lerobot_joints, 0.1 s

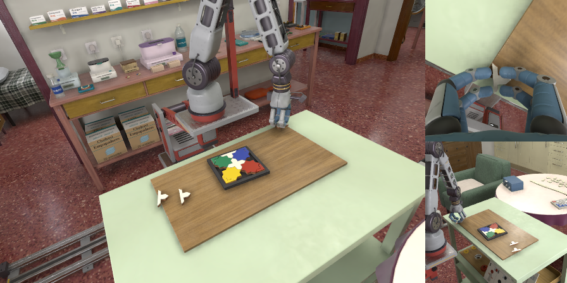R joints -33 18 142 0 20 89, 587 185 17, 1 0 -100, 57 -82 0, 11, tips 18 -14 129, 18 13 129, -18 13 129, -18 -14 129. Torso joints 336. Base. Camera 1244 -395 557, -76 32 -57, 46 88 -12
{"j1.pos": -33.5, "j2.pos": 17.7, "j3.pos": 142.1, "j4.pos": -0.2, "j5.pos": 19.8, "j6.pos": 89.1, "grip.pos": 9, "thumb_x.pos": 18.4, "thumb_y.pos": -14.2, "thumb_z.pos": 129.1, "index_x.pos": 18.4, "index_y.pos": 13.1, "index_z.pos": 128.9, "middle_x.pos": -18.4, "middle_y.pos": 13.2, "middle_z.pos": 129.1, "ring_x.pos": -18.4, "ring_y.pos": -13.8, "ring_z.pos": 129.1, "t1.pos": 335.5, "forward.pos": 0.0, "left.pos": 0.0, "turn_left.pos": 0.0}

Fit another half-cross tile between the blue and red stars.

{"j1.pos": -33.5, "j2.pos": 18.0, "j3.pos": 142.2, "j4.pos": -0.3, "j5.pos": 19.4, "j6.pos": 89.2, "grip.pos": 6, "thumb_x.pos": 18.4, "thumb_y.pos": -11.2, "thumb_z.pos": 131.1, "index_x.pos": 18.4, "index_y.pos": 10.1, "index_z.pos": 130.9, "middle_x.pos": -18.4, "middle_y.pos": 10.2, "middle_z.pos": 131.1, "ring_x.pos": -18.4, "ring_y.pos": -10.8, "ring_z.pos": 131.1, "t1.pos": 335.5, "forward.pos": 0.0, "left.pos": 0.0, "turn_left.pos": 0.0}
